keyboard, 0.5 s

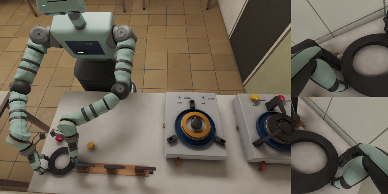R -523 878 146, 23 97 4, 19 0 -98, 35, tips 7 17 104, 15 67 105, 3 63 105. L -396 878 182, -21 97 -10, -40 1 92, 35, tips 7 -16 104, 15 -65 105, 3 -62 105. Base. Camera 1673, -3 85 52, 100 4 0

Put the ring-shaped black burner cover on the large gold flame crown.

R> r7 s1 x19 thumb 0 -1 1 middle 0 0 1 L> r7 s1 thumb 4 0 -1 index 1 1 -1 middle 0 -1 0
